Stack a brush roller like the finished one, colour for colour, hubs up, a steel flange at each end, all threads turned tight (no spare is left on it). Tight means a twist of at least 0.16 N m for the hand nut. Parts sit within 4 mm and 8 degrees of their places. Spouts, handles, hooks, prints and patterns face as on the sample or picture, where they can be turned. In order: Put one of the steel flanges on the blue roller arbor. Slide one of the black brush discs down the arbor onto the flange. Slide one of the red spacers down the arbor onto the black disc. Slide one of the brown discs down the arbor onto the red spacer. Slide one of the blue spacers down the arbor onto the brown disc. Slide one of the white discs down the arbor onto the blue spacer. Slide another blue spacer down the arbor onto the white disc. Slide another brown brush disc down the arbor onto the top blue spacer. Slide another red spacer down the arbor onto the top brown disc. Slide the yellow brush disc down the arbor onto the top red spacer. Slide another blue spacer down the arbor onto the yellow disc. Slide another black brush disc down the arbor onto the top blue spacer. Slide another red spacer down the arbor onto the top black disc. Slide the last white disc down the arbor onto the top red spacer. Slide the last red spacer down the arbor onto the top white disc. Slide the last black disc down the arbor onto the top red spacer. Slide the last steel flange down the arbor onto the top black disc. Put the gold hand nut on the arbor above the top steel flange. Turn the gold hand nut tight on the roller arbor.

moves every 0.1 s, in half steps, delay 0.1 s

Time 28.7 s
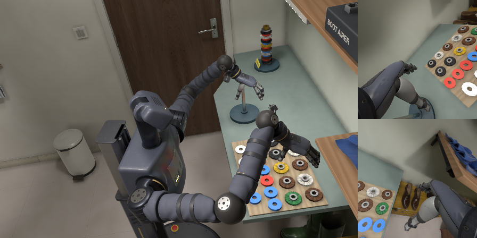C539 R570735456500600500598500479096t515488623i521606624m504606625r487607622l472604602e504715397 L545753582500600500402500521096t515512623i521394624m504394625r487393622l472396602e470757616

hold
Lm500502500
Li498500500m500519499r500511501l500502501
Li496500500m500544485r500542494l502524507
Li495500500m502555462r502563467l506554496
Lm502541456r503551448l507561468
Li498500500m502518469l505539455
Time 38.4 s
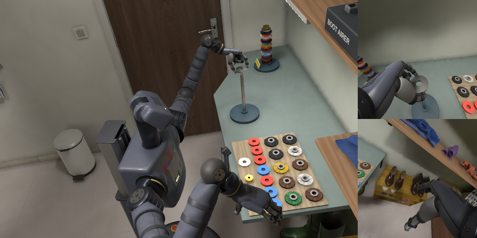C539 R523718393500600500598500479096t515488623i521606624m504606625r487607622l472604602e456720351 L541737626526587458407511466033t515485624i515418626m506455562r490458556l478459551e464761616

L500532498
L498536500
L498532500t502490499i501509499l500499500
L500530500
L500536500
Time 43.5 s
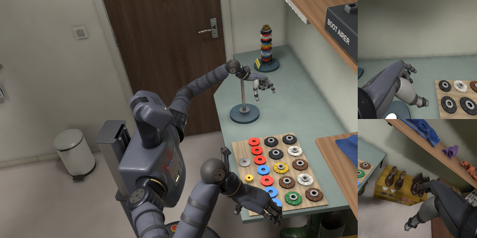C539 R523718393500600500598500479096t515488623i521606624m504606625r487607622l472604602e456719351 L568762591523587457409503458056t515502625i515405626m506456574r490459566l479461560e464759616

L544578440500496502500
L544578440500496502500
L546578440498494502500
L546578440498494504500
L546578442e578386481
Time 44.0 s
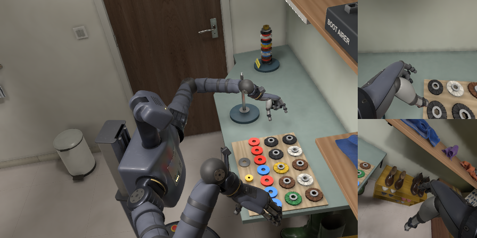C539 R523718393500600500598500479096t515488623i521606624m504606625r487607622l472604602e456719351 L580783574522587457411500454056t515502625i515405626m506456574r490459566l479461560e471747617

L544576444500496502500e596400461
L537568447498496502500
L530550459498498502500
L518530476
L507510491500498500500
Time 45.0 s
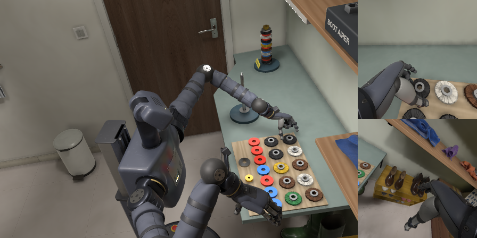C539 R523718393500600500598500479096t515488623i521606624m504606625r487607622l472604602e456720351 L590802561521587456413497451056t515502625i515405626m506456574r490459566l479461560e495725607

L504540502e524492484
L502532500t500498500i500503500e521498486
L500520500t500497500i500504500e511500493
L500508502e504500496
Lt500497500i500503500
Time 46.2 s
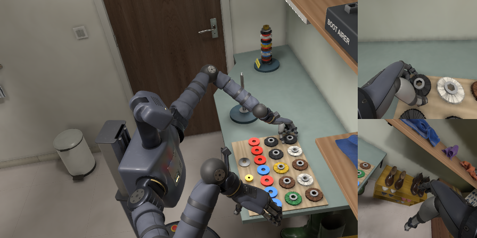C539 R523718393500600500598500479096t515488623i521606624m504606625r487607622l472604602e456720351 L591810561521587456413497451046t515496625i515413626m506456574r490459566l479461560e500724604

Lt501489500i501512500l501500497
Li501511500m500500497r500500497
L500496500t500488500i501513500m500500497r500500497l501499497
L500482500m500500497r500500497
L498462502m500500497r500500497l500500498
L493434509m500500497r500500497l500500498
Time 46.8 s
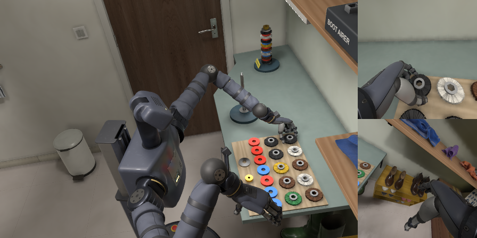C539 R523718393500600500598500479096t515488623i521606624m504606625r487607622l472604602e456720351 L591808561521587456413497451045t515495625i515414626m506456569r490459561l479460555e499724604

L484414519
L477418532m500500497r500499497l500499498
L470432543e430514538
L466442545m500500497l500499498e428526537
L468448539500502500500m500499498r499499499e444500521
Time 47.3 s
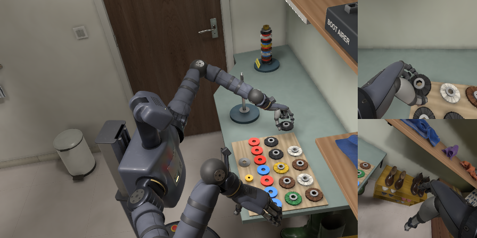C539 R523718393500600500598500479096t515488623i521606624m504606625r487607622l472604602e456720351 L586789568522587457413497451045t515495625i515414626m506456565r490459557l479459552e486719611

L470450535e456456502
L470446539e454434494
L463436551t501487500r500499499e442440494
L454426560e430454497
L452422566
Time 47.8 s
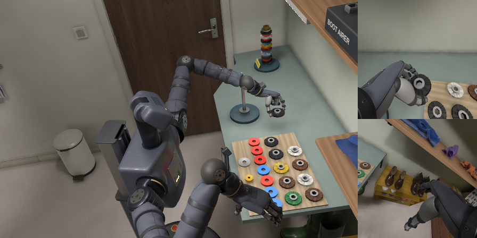C539 R523718393500600500598500479096t515488623i521606624m504606625r487607622l472604602e456720351 L577774579521587456412498452045t515495625i515414626m506455563r490458556l478459551e471710612

L452422564
L454420562
L454420562
L454422562
L452426564
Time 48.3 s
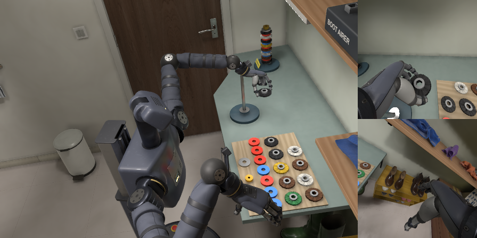C539 R523718393500600500598500479096t515488623i521606624m504606625r487607622l472604602e456720351 L564753597522587456412498452045t515495625i515414626m506455563r490457556l478459551e452705612

L449432569
L445442575
L440460579
L440476579
L452490566e476510500
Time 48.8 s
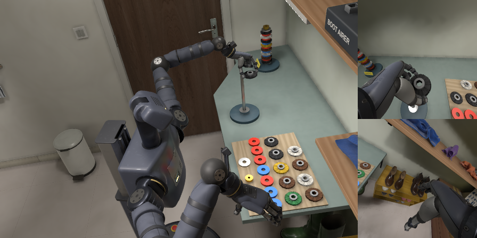C539 R523718393500600500598500479096t515488623i521606624m504606625r487607622l472604602e456720351 L550737616522587456412498452045t515495625i515414626m506455563r490457556l478459551e440708612

L468498545e484506498
L484502523e494504499
Le498502500
hold
hold
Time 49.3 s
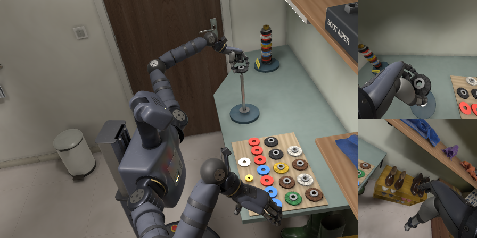C539 R523718393500600500598500479096t515488623i521606624m504606625r487607622l472604602e456720351 L542736626521587456412497452045t515495625i515414626m506455563r490457556l478459551e436710612

L500516500500502500500
L500532500
L500536500
L500534500
L500532500
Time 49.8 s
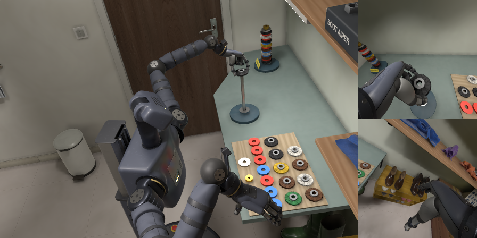C539 R523718393500600500598500479096t515488623i521606624m504606625r487607622l472604602e456720351 L542741626521587456412497453045t515495625i515414626m506455563r490457556l478459551e435712613

L500534500
L500554500
L500578500
L500596500e498514504
L500602500
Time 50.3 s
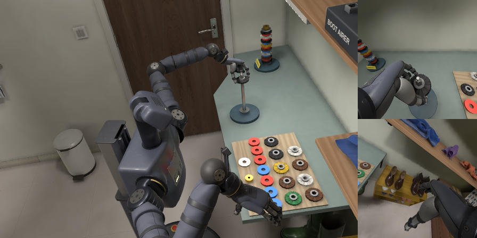C539 R523718393500600500598500479096t515488623i521606624m504606625r487607622l472604602e456720351 L542755626521587456412497453045t515495625i515414626m506455563r490457556l478459551e434715614

L500604500
L500604500
L498606500
L500604500
L500592500
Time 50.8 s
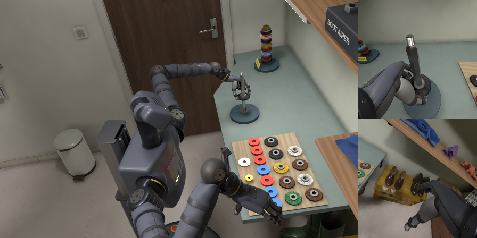C539 R523718393500600500598500479096t515488623i521606624m504606625r487607622l472604602e456720351 L542783626521587456412497453045t515495625i515414626m506455563r490457556l478459551e436722616

L500578500
L498556500
L498534500
L500516498
hold
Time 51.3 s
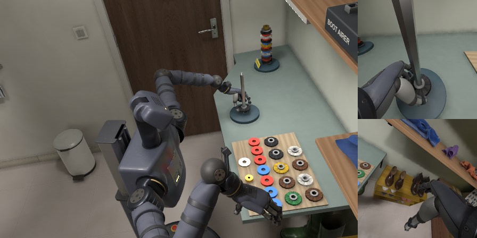C539 R523718393500600500598500479096t515488623i521606624m504606625r487607622l472604602e456720351 L542802626521587456412497453045t515495625i515414626m506455563r490457556l478459551e440728618

hold
L498498500t501491500i500509500
Lt500497500i500503500
Lt500501500i500499500
Lt500502500i500498500
Lt500503500i500497500
Lt500504500i500496500
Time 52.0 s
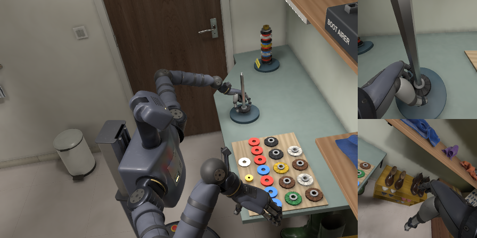C539 R523718393500600500598500479096t515488623i521606624m504606625r487607622l472604602e456720351 L542802626521587456412497453048t515497625i515412626m506455563r490457556l478459551e440728618

Lt500504500i500494500m500501505r500500503l500500503
L500486500m500502507r500501504l500501503
L500462500m500502507r500502507l501502506
L500434500m500500506r500501504
L498410500m500499504r500499503l500500503
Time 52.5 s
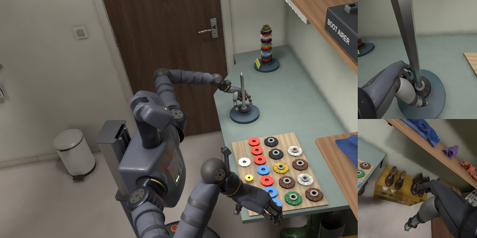C539 R523718393500600500598500479096t515488623i521606624m504606625r487607622l472604602e456720351 L542797626521587456412497453054t515501625i515406626m506457570r490459562l479460556e439727617

L498396500m500499503r500500502l500500502
L500392500r500500502l500500502
L500392500
L500392502r500501501e491468489
L500392500r500501501
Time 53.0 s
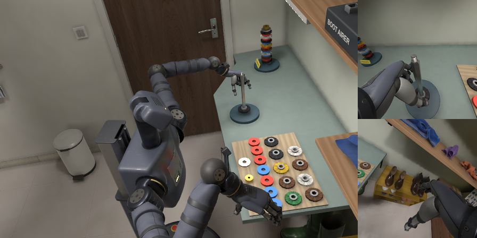C539 R523718393500600500598500479096t515488623i521606624m504606625r487607622l472604602e456720351 L542772627521588456412497453055t515501625i515406626m506456574r490459565l478461559e434719615

L500392500
L500392498r500500501
L500392496
L500412476500502500500t500496500i500503500
L504444438500504500500
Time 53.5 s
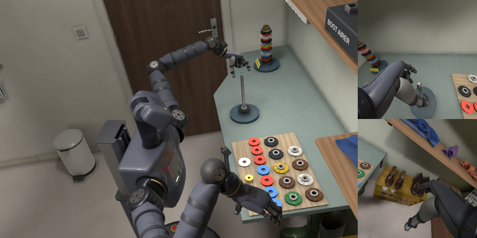C539 R523718393500600500598500479096t515488623i521606624m504606625r487607622l472604602e456720351 L542740626521588456412498453055t515501625i515406626m506456574r490460566l478461559e435712613

L506480412500504500500t500496500i500503500e487472485
L508514400498504500500t500496500i500503500e485474485
L505540404498504500500t500499500i500500499
L504558412t500495500i500505500m500500499r500500499l501500499
L505572424500504500500t500499500i500501500m500500501r500501500l501500500
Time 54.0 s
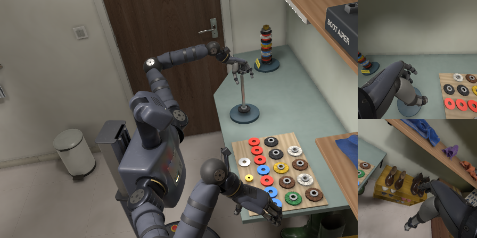C539 R523718393500600500598500479096t515488623i521606624m504606625r487607622l472604602e456720351 L543741602519588456410497456047t515496625i515410625m506456574r490460566l478461559e432705609

L504582432t500494500i500506500m500500499r500500499
L504588438498504500500t500501500i500499500m500500501r500500501
L503592444i500499500
L505594448500502500500e543466494
L505594448e563452488
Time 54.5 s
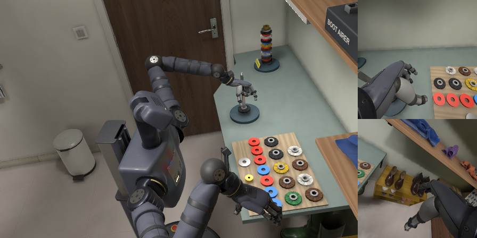C539 R523718393500600500598500479096t515488623i521606624m504606625r487607622l472604602e456720351 L544764585518587455409497458044t515494625i515412626m506456575r490460566l479461559e435702608

L503588450500502500500e567470494
L500578454500504500500e544524520
L500570462e522572540
L502572462500502498500
L504582456
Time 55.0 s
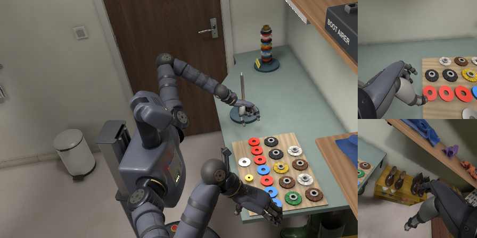C539 R523718393500600500598500479096t515488623i521606624m504606625r487607622l472604602e456720351 L545786573516588454408497461045t515494625i515412626m506456575r490460566l479461559e448703611

L506574456500502500500
L505556466
L502532480
hold
hold
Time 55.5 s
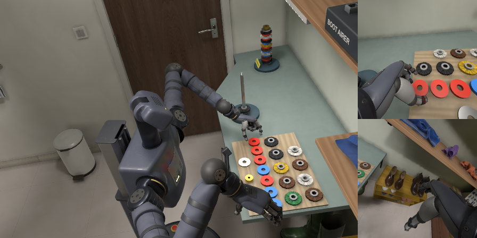C539 R523718393500600500598500479096t515488623i521606624m504606625r487607622l472604602e456720351 L546801564516587454408497462045t515494625i515412626m506456575r490460566l479461559e456722618

hold
L500520502
L500538502
L500540502
L500532502t500497500i500503500
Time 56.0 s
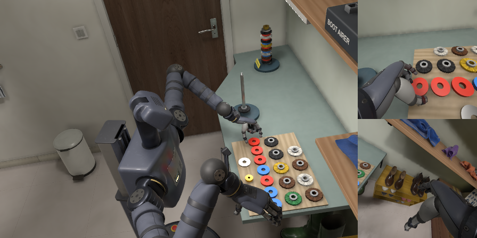C539 R523718393500600500598500479096t515488623i521606624m504606625r487607622l472604602e456720351 L546806564516587454408497462045t515494625i515412626m506456575r490460566l479461559e457724618

L500520500i500504500
Lt500496500i500504500
Lt500497500i500504500
Lt500497500i500505500
Lt500497500
Lt500497500i500505500
Lt500497500i500505500
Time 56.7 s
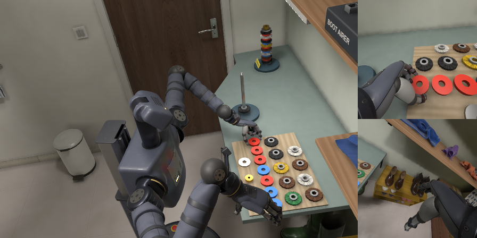C539 R523718393500600500598500479096t515488623i521606624m504606625r487607622l472604602e456720351 L546809564516587454408497462036t515489625i515418626m506456575r490460566l479461559e459727619

Lt500497500i500505500
Lt500498500i500503500m500500499r500500499
Lt500493499i500507499m500500498r500500498l500500499
Lt501489499i501511499m500500497r500500497l500500497
Lt501489499i501512499m500500497r500500497
L500498500t501487499i501514499m500500497r500500497l501500497
L500484500500502500500i501514498m500500497r500500497
L500462502i501513498m500500497r500500497l500499498
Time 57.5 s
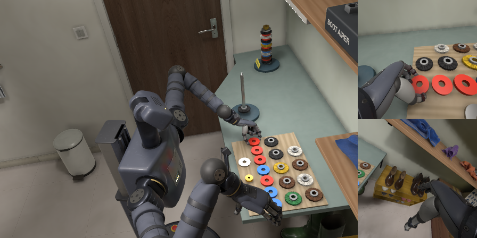C539 R523718393500600500598500479096t515488623i521606624m504606625r487607622l472604602e456720351 L546809564516587454408497462033t515487624i515421626m506456570r490460562l479460556e459727619

L499434508m500500497r500500497l500500498
L496414518
L496406538m500500497r500499497l500499498
L495408552
L497420552t500486498m500500497l500499498e477392452
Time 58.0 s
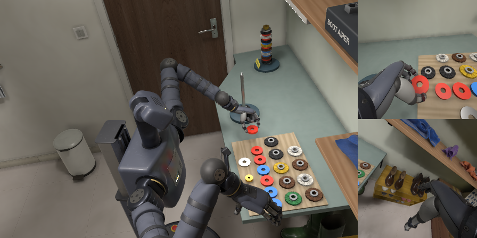C539 R523718393500600500598500479096t515488623i521606624m504606625r487607622l472604602e456720351 L545789570516588454407497463033t515487625i515421625m506456566r490460558l479459553e451713615

L500434544r499499499e475432463
L502440542500498500500e461484486
L499430550m500499499r500499499l500499499
L494418558
L492412562
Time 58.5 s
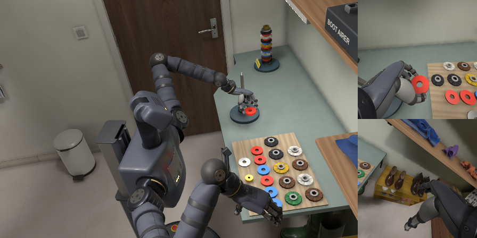C539 R523718393500600500598500479096t515488623i521606624m504606625r487607622l472604602e456720351 L545770584516588455408497462033t515487624i515421625m506456563r490458557l478458551e441700609

L494410560t501487499r499498499
L496410560
L498412564
L497420572
L494430580
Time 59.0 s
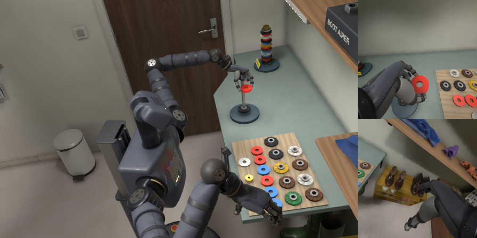C539 R523718393500600500598500479096t515488623i521606624m504606625r487607622l472604602e456720351 L544745601516588455408497462034t515487624i515421625m506455563r490457556l478458551e433707610

L495448590e517512510
L495464596e521512510
L496484584e523514510
L496496564500500500500e519514510
L497502534
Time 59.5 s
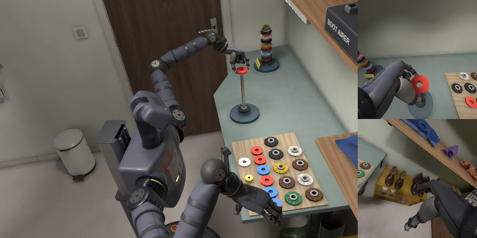C539 R523718393500600500598500479096t515488623i521606624m504606625r487607622l472604602e456720351 L542735622516587454408497462034t515487624i515421625m506455563r489457556l478458551e437711613

hold
hold
hold
L502516500
L502532500
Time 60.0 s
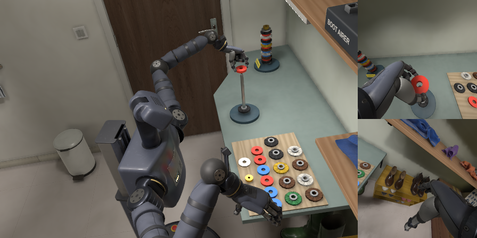C539 R523718393500600500598500479096t515488623i521606624m504606625r487607622l472604602e456719351 L542736626516587454408497462034t515487624i515421625m506455563r490457556l478458551e439712614

L502536500
L500530500
L500528500
L498532500
L500548500
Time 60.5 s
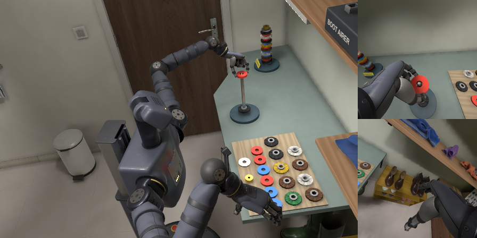C539 R523718393500600500598500479096t515488623i521606624m504606625r487607622l472604602e456719351 L542745626516587454407497462034t515487624i515421625m506455563r489457556l478458551e437715614

L500568500
L500586500
L500596500
L500600500
L500600500
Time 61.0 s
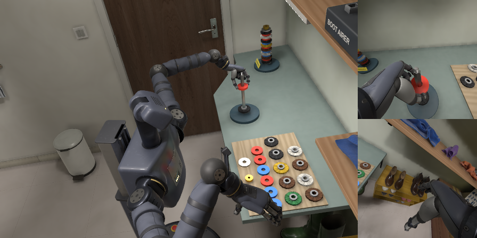C539 R523718393500600500598500479096t515488623i521606624m504606625r487607622l472604602e456719351 L542766626516587454407497462034t515487624i515421625m506455563r489457556l478458551e436720615

L500600500
L500598500
L498588500
L500574500
L500552500
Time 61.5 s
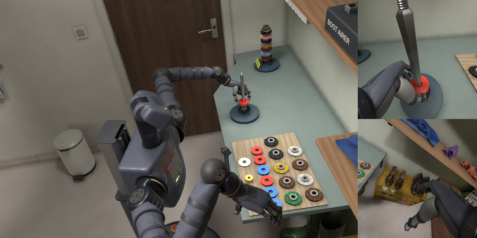C539 R523718393500600500598500479096t515488623i521606624m504606625r487607622l472604602e456719351 L542791626516587454407497462034t515487624i515421625m506455563r489457556l478458551e438727617

L500530500
L498512500
L498504500
hold
hold
L500500500t501490499i501509499
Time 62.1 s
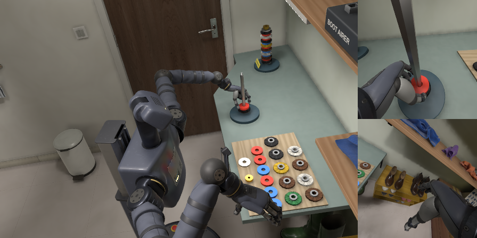C539 R523718393500600500598500479096t515488623i521606624m504606625r487607622l472604602e456719351 L542797626516587454408497462034t515487624i515421625m506455563r489457556l478458551e440729618

L500498500t500497500i500503500
Lt500501500i500499500
Lt500502500i500498500
Lt500503500i500497500
Lt500504500i500496500
Lt500501500i500499500m500501505r500502504l500502504
L500484500t500508500i500492500m500502507r500501503l500501503
L500458500t500510500i500488500m500502507r500502507l501502506e490480495
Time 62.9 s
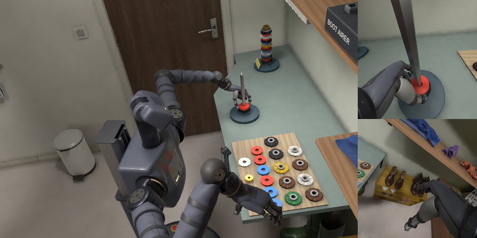C539 R523718393500600500598500479096t515488623i521606624m504606625r487607622l472604602e456719351 L542797626516587454408497462040t515492625i515416625m506456566r490458558l478459553e440729618

L498430500m500500506r500501504l500500503e489470493
L498408498m500499504r500500504l500500503
L500394500m500499503r500500502l500500502
L500390500r500500502
L500392502r500500502
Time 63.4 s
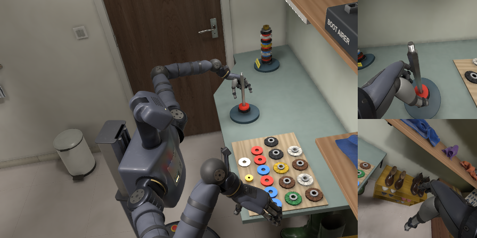C539 R523718393500600500598500479096t515488623i521606624m504606625r487607622l472604602e456720351 L542775626516588455408497462056t515502625i515405625m506456574r490459564l478460558e437722616

L500392500r500500502l501500501
L500390500r500501501
L500392500r500501501
L505398490500506500500l500501501e518476498
L514406475500514500500e532480501
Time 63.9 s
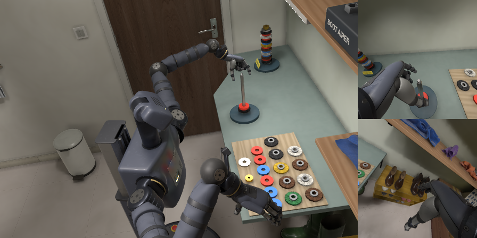C539 R523718393500600500598500479096t515488623i521606624m504606625r487607622l472604602e456720351 L542745626516588455407497462056t515502625i515405625m506456574r490460566l479460559e437716614

L527440448498520500500e538490504
L540484421498524500500
L545518408500524500500
L545534408500522500500
L543546410500520500500
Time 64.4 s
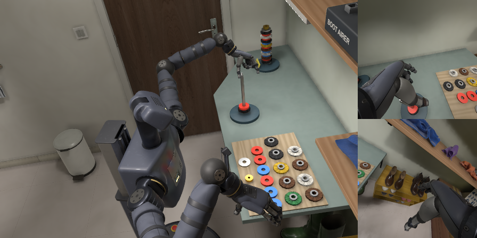C539 R523718393500600500598500479096t515488623i521606624m504606625r487607622l472604602e456720351 L550738608506588453402497481056t515502625i515405625m506456574r490460566l478461560e446714615

L540552413498518498500
L540558415498518498500
L540560417500520500500
L540560417500520500500
L538558417500520500500
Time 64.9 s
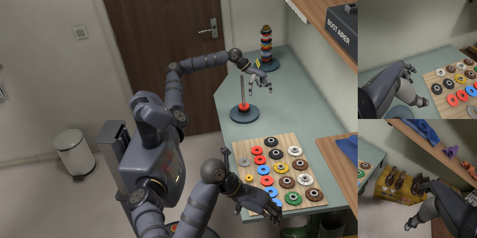C539 R523718393500600500598500479096t515488623i521606624m504606625r487607622l472604602e456720351 L560751587499588452400497497056t515502625i515405625m506456574r490460566l478461560e458721618

L538558417500520500500
L540558417500520498500
L540560417498520498500
L540558415500520500500
L538558417500520500500
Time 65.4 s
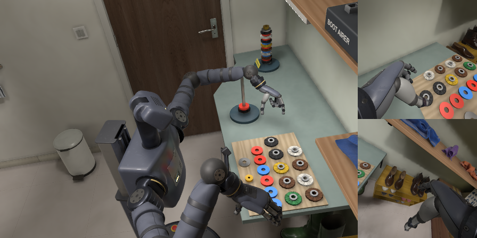C539 R523718393500600500598500479096t515488623i521606624m504606625r487607622l472604602e456720351 L571768563489587453402497518056t515502625i515405625m506456574r490460566l478461560e476738617

L540558417500520500500
L538560417500520500500
L538558415500520498500
L538558417500520498500
L540558415500520500500
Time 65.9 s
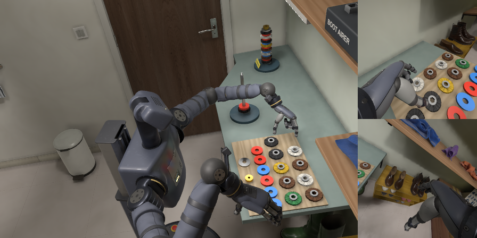C539 R523718393500600500598500479096t515488623i521606624m504606625r487607622l472604602e456720351 L581784540480587456407497537056t515502625i515405625m506456574r490460566l478461560e496759605

L540558417500518500500
L538558417500518500500
L533550429500516498500
L523538446500512498500
L513520469500508498500
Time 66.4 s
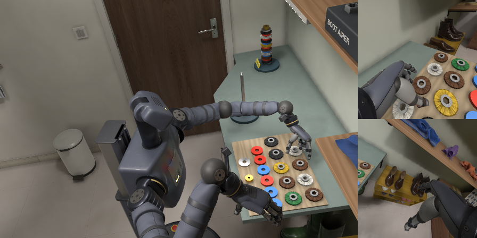C539 R523718393500600500598500479096t515488623i521606624m504606625r487607622l472604602e456720351 L591799520472587460415497552056t515502625i515405625m506456574r490460566l478461560e512770587

L505508488
hold
hold
hold
hold
L496518502
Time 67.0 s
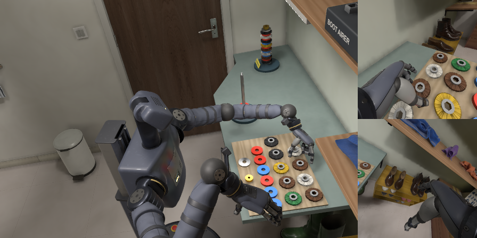C539 R523718393500600500598500479096t515488623i521606624m504606625r487607622l472604602e456720351 L592801517472588461416497554056t515502625i515405625m506456574r490460566l478461560e515771583

L494538503
L496542502e492510501
L500534500t500497500i500504500e496506500
L500520500t500496500i500505500
L498510500t500496500i500505500
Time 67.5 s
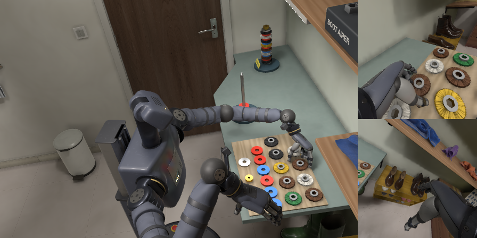C539 R523718393500600500598500479096t515488623i521606624m504606625r487607622l472604602e456719351 L591809517472588461416497554055t515501625i515405625m506456574r490460566l478461560e513773583

Lt500496500i500505500
Lt500496500i500505500
Lt500496500i500506500
Lt500496500i500506500
Lt500496500i500506500
Lt500499500i500504501
Lt500494500i500508501m500500499r500500498l501500499
Lt500490500i500513500m500500497r500500497l501500497
L500502500t500488500i500515500
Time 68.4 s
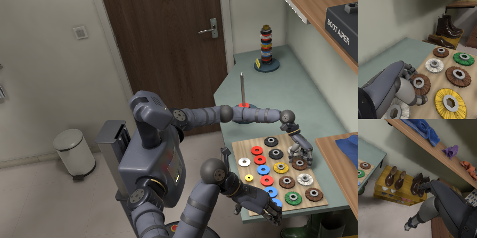C539 R523718393500600500598500479096t515488623i521606624m504606625r487607622l472604602e456720351 L591809517472588460416498554044t515493625i515411626m506456574r490460565l479461559e513774583

Lm500500497r500500497l501499497
L500500502m500500497r500500497l501499497
L500486502m500500497
L498464502m500500497r500500497l500500498
L495436512500496502500
